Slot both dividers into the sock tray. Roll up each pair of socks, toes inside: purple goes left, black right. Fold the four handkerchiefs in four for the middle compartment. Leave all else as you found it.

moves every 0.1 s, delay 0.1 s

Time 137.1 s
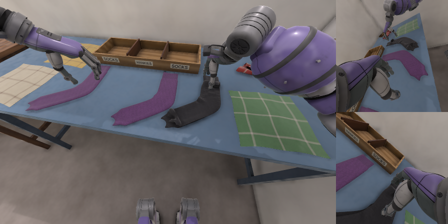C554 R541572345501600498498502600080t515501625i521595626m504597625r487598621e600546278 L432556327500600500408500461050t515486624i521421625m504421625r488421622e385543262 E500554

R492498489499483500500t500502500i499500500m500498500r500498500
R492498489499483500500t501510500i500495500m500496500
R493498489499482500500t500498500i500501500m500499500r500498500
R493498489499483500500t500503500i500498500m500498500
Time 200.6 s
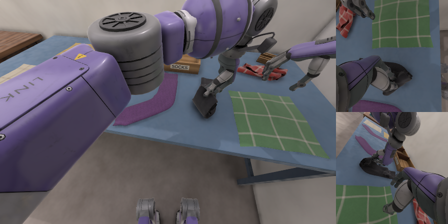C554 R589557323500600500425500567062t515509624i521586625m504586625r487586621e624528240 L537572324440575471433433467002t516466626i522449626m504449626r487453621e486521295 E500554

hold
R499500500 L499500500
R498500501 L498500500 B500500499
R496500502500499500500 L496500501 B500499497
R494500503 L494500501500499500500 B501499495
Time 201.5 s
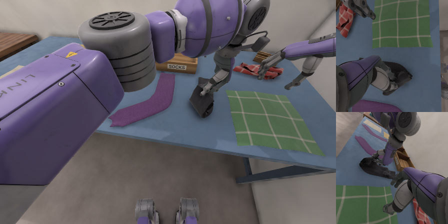C554 R585557325500600500424500565062t515509624i521586625m504586625r487586621e623529243 L533572325441575469434433465002t516466626i522449626m504449626r487453621e480522298 E500554

R484500507500497500500 L484500502500497500500 B502496486
R483500508500497501500 L483500502500497500500 B502496484
R481500507500497500500e495501515 L482500501500497501500 B502496483
R478500507500496500500 L478500501500496501500 B502496482
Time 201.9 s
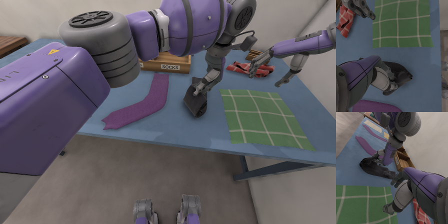C554 R578557328500600500421500561062t515509624i521586625m504586625r487586621e621531249 L526572325443575467435434462002t516466626i522449626m504449626r487453621e471522301 E500554

R478500508500496500500 L477500501499496500500 B502495481
R477500508500496500500 L477500501499496500500 B502495480
R475500508500496500500 L476500500500496500500e472498503 B502495478
R473500507500496500500 L475500500500495500500 B503494477
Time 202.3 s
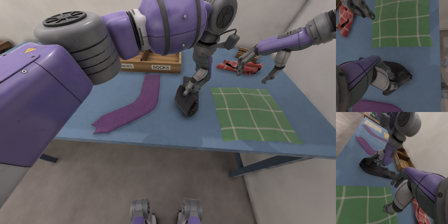C554 R568556331500600500417500556062t515509624i521586625m504586625r487586621e618533257 L516571326444574463438433459002t516466626i522449626m504449626r487453621e460522303 E500554

R473500507500495500500 L474500500500495500500 B503494477
R473501508500495501500 L474500499499495500500 B503494477
R472500507500495501500 L473500498499495500500 B503494476
R471499506501495500500 L473500498500495500500 B502494476
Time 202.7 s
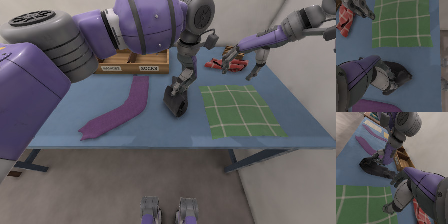C554 R556557334499600500413500550062t515509624i521586625m504586625r487586621e613535266 L504572325448575459441433454002t516466626i522449626m504449626r487453621e448523303 E500554

R472500506501496500500 L473500498500495501500 B502494477
R471500505500495500500 L472500497500495501500 B503494476
R472500505500495500500 L474500497500496500500e473498495 B503494476
R472500504500495500500 L474500497499495500500e474497494 B503494476
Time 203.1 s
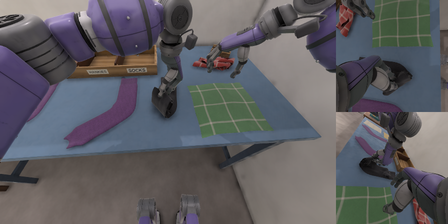C554 R545557337500600500410500544062t515509624i521586625m504586625r487586621e607536273 L494572324450574456445433450002t516466626i522449626m504449626r487453621e438524302 E500554

R473500503500496500500 L476499495499495500500 B503495478
R474500503500496500500 L476500495500496500500 B502495478
R474501503500496500500 L476501496500496500500 B502495479
R476500501500496500500e487498512 L478500495500496500500 B502495480
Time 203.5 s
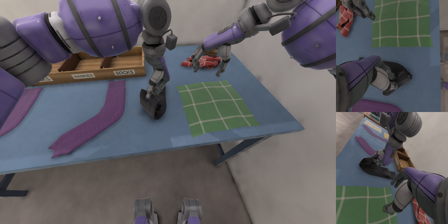C554 R533557338500600500408500538062t515509624i521586625m504586625r487586621e601537280 L483572322453575452448433447002t516466626i522449626m504449626r487453621e427523299 E500554

R478500501500496500500 L480499495500496500500 B502495481
R479500501500496500500 L481499496500496500500 B502495482
R480499501500497500500 L483500496499497501500 B502496484
R482500501500497500500 L483500496499497501500 B502496485
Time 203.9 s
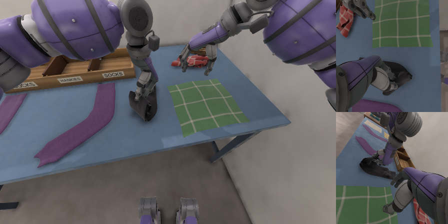C554 R523557339500600500405500532062t515509624i521586625m504586625r487586621e594536286 L474571320457575450451434443002t516466626i522449626m504449626r487453621e418524295 E500554

R484500500 L485500496500497500500 B502497487
R486500500500498501500 L488500496 B501497488
R488500500501498501500 L490500496500498500500 B501498490
R491500499500498500500 L491500497 B501498492
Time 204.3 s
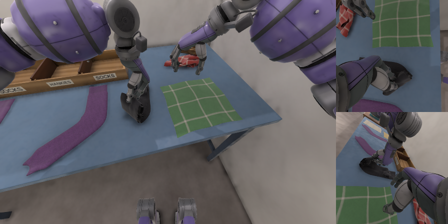C554 R515556339500600500404500529062t515509624i521586625m504586625r487586621e589536289 L467572318458574448454433442002t516466626i522449626m504449626r487453621e411524292 E500554

R492500499 L493500498500499500500 B501498494
R494500500500499500500 L495500499 B501499495
hold
R499500500
